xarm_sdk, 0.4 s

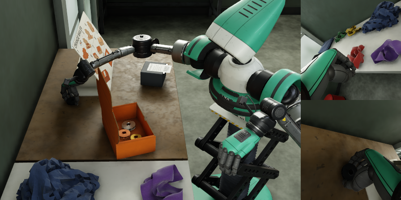R 550 -564 15, 0 0 -100, 23 -97 0, 48, tips 15 16 125, 21 78 125, 4 79 125, -13 74 122, -27 77 109. L 516 301 204, 17 -3 -99, -97 17 -17, 0, tips 15 -44 124, 21 -54 126, 4 -50 125, -12 -51 122, -28 -53 109. Base. Camera 1242 797 1011, -54 -63 -56, -76 65 1
right.set_servo_cartesian([550.4, -563.7, 15.0, -179.8, 0.1, 13.4])
right.set_gripper_position(423)
right.move_thumb(15.3, 15.7, 124.5)
right.move_index(21.1, 77.8, 125.4)
right.move_middle(3.8, 79.2, 125.4)
right.move_ring(-12.6, 74.4, 121.7)
right.move_little(-27.4, 76.8, 108.8)
left.set_servo_cartesian([516.3, 301.1, 204.3, -170.1, -0.2, -100.1])
left.set_gripper_position(0)
left.move_thumb(14.6, -43.9, 123.6)
left.move_index(21.4, -53.6, 126.0)
left.move_middle(3.7, -50.4, 125.1)
left.move_ring(-12.3, -50.7, 121.6)
left.move_little(-28.0, -53.0, 108.7)
base.move(0.0, 0.0, 0.0)

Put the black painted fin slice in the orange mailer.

right.set_servo_cartesian([550.0, -562.5, 43.6, -179.5, 0.1, 13.6])
right.set_gripper_position(276)
right.move_thumb(16.3, 37.5, 120.5)
right.move_index(20.3, 64.2, 123.4)
right.move_middle(3.8, 70.3, 123.9)
right.move_ring(-12.6, 70.7, 121.7)
right.move_little(-27.4, 73.1, 108.7)
left.set_servo_cartesian([516.2, 301.2, 204.5, -170.1, -0.2, -100.1])
left.move_thumb(14.8, -46.2, 123.1)
left.move_index(21.1, -50.9, 125.0)
left.move_middle(3.8, -49.4, 124.5)
base.move(-0.1, 0.1, 0.0)
